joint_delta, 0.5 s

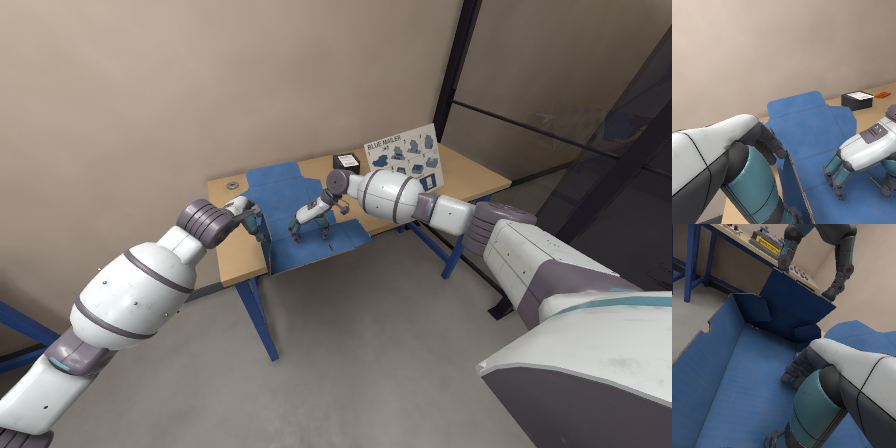R joints 64 44 -64 78 94 -58 -50, 740 -223 22, 1 0 -100, 35 94 1, 75, tips 22 11 153, 30 106 154, 6 106 154. L joints 55 27 -54 107 23 -67 67, 725 -54 155, 17 -38 -91, -98 0 -19, 80, tips 21 -8 154, 29 -108 155, 6 -109 154. Torso joints 557. Base. Head -25 42. Camera 115 -36 665, 68 -31 -67, -42 -91 0

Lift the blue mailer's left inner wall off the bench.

R495493497485504498483501t496500501i500498501m501503502 L590513484455682489325489t500496500i500506500m500506500 T499 B500500500
